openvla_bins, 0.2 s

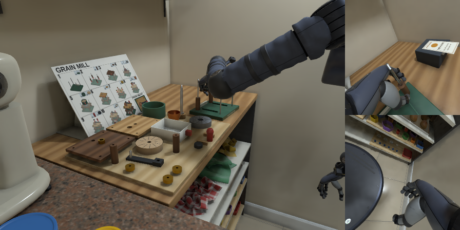R 791 405 1224, 25 97 6, -60 11 79, 60, tips 15 9 125, 21 84 126, 4 85 125, -12 85 122, -28 87 109. L 199 -107 1259, 24 81 54, 53 36 -77, 35, tips 15 -22 124, 24 -72 125, 6 -72 125, -10 -40 63, -22 -40 56. Camera 1308, -1 -94 -35

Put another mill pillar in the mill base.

128 128 128 128 128 128 160 128 128 128 128 128 128 128 128 128 128 128 128 128 128 128 128 128 128 128 128 128 95 128 128 128 128 128 128 128 128 128 128 128 130 128 128 129
